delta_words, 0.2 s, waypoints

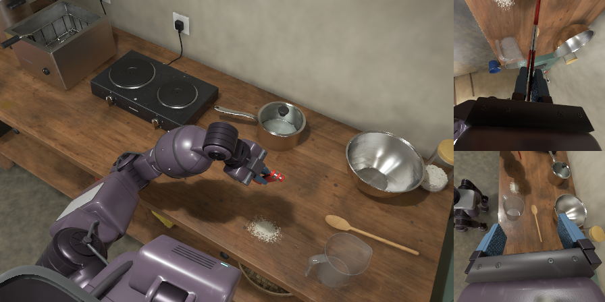R 532 633 298, -60 56 57, 44 -36 82, 94. L 119 744 519, 62 78 2, 50 -42 76, 12. Camera 1052, 3 78 63, 100 -4 0

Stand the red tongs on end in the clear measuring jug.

R right 0 tipaway 0 L right 49 up 10 near 28 tipnear 6 tipright 1 close 6
